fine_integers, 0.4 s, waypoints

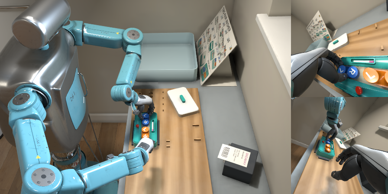R 431 -214 130, 0 25 -97, 41 88 22, 33, tips 15 23 125, 24 71 125, 6 71 125. L 418 47 81, 0 0 -100, -70 -72 0, 28, tips 15 -25 124, 24 -68 126, 7 -69 125. Base. Camera 513 -891 1067, -7 73 -68, 100 5 -5
43115,-21395,13011,-6507,-29953,-3756,3349,1519,2254,12460,2398,7132,12506,612,7074,12508,41787,4679,8064,29084,-11822,13,2815,1536,-2515,12444,2423,-6771,12559,732,-6889,12477,0,0,0

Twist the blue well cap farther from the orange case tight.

43096,-21356,13030,-6540,-29965,-3774,3354,1541,2284,12457,2392,7113,12502,619,7031,12510,41646,4902,7921,29107,-11807,-103,844,1794,-5625,11292,2162,-5101,12047,600,-5512,11962,-4,-12,-5
